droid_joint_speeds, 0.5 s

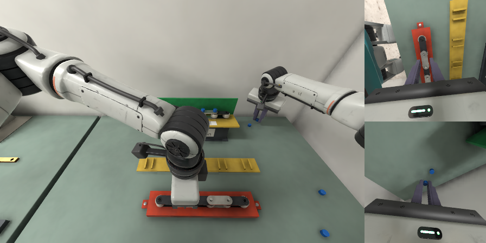R joints 87 23 -97 43 -104 73 -116, 698 -315 42, 27 -22 -94, 63 77 0, 15. L joints 105 16 -102 123 98 -76 21, 292 19 82, 0 0 -100, 99 11 0, 31. Torso joints 313. Base. Camera 153 9 488, 73 8 -68, 11 -99 0

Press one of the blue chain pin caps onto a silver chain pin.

[0.20, 0.42, -0.02, 1.10, -0.06, 0.31, 0.70, 1.00, 0.20, 0.72, 0.13, 0.20, 0.26, -0.26, -0.50, 0.45, 0.000, 0.000, 0.000, 0.000]
